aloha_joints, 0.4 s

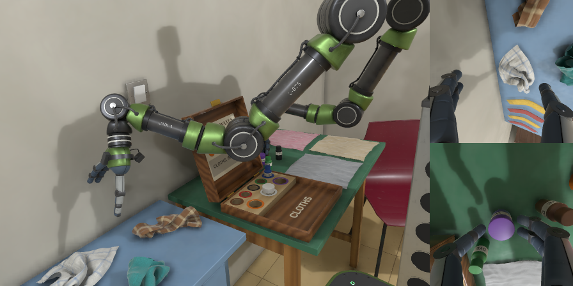R joints -14 19 82 40 -96 100, 554 -33 826, 0 0 -100, 18 -98 0, 53, tips 0 -36 146, 12 35 147, -12 34 146. L joints 41 37 77 -30 -115 -47, 532 686 973, 33 34 -88, -94 6 -33, 126, tips 0 75 145, 12 -74 147, -12 -74 147. Torso joints 625. Base. Camera -220 948 1357, 69 -63 -34, -70 -71 -10
[0.715, 0.644, 1.345, -0.527, -2.002, -0.812, 1.00, 0.000, 0.075, 0.145, 0.012, -0.074, 0.147, -0.012, -0.074, 0.147, -0.238, 0.324, 1.435, 0.701, -1.678, 1.738, 0.42, 0.000, -0.036, 0.146, 0.012, 0.035, 0.147, -0.012, 0.034, 0.146, 0.625, 0.000, 0.000, 0.000]

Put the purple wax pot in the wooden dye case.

[0.715, 0.644, 1.345, -0.527, -2.002, -0.812, 1.00, 0.000, 0.075, 0.145, 0.012, -0.074, 0.147, -0.012, -0.074, 0.147, -0.238, 0.324, 1.435, 0.701, -1.678, 1.738, 0.29, 0.000, -0.026, 0.146, 0.012, 0.027, 0.147, -0.012, 0.026, 0.146, 0.625, 0.000, 0.000, 0.000]
